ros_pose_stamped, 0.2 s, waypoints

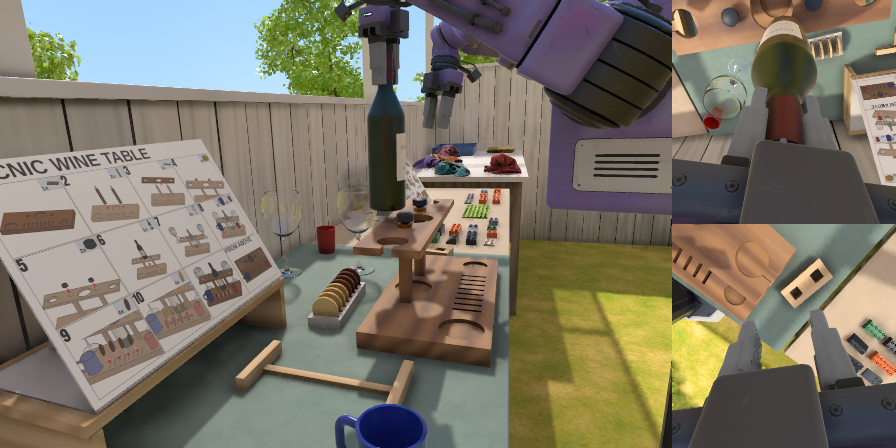R 433 -296 1125, 11 18 -98, 86 -51 0, 44. L 440 -21 1219, 0 0 -100, 18 98 0, 29. Base. Camera 68 790 1153, 51 -83 -24, -86 -51 -5
right_pose: {position: {x: 0.4327, y: -0.2960, z: 1.1246}, orientation: {x: -0.865, y: -0.490, z: -0.090, w: 0.051}}
right_gripper: {position: 0.0441}
left_pose: {position: {x: 0.4401, y: -0.0214, z: 1.2192}, orientation: {x: 0.091, y: 0.996, z: 0.001, w: 0.001}}
left_gripper: {position: 0.0288}
base: {forward: 0.0000, left: 0.0000, turn_left: 0.000}

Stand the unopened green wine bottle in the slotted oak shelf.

right_pose: {position: {x: 0.4315, y: -0.2959, z: 1.1251}, orientation: {x: -0.865, y: -0.490, z: -0.091, w: 0.050}}
left_pose: {position: {x: 0.4062, y: -0.0413, z: 1.2161}, orientation: {x: 0.169, y: 0.986, z: 0.001, w: 0.001}}
left_gripper: {position: 0.0186}
base: {forward: -0.0001, left: 0.0000, turn_left: 0.000}
